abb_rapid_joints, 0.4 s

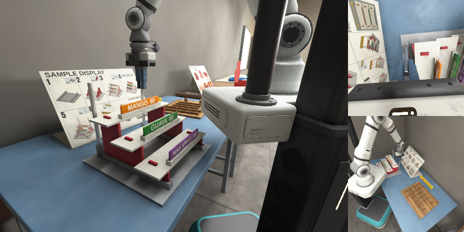R joints -70 27 117 0 36 109, 220 435 1011, 0 1 -100, -63 -77 -1, 11. Torso joints 602. Base. Camera -419 397 1100, 94 -13 -32, -14 -99 1
MoveAbsJ [-69.8,26.9,117.1,0.1,35.6,109.1], vmax, fine, tool0;
g_MoveTo 11.2;
Set_torso [601.8];
Set_base [0.0,0.0,0.0];

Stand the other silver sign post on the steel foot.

MoveAbsJ [-69.8,26.9,117.1,0.1,35.7,109.1], vmax, fine, tool0;
g_MoveTo 21.2;
Set_base [-0.1,0.0,0.0];
